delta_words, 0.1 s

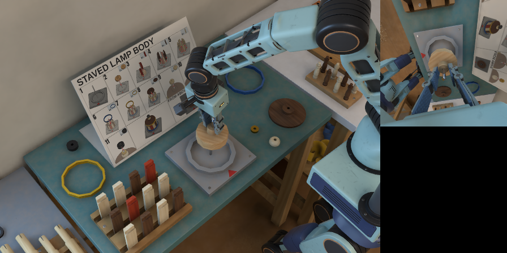R 75 1059 846, 15 98 17, -75 0 66, 29. Base. Camera 2028, 1 78 62, 100 -1 0

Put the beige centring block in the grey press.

R down 44 tipleft 1 close 9
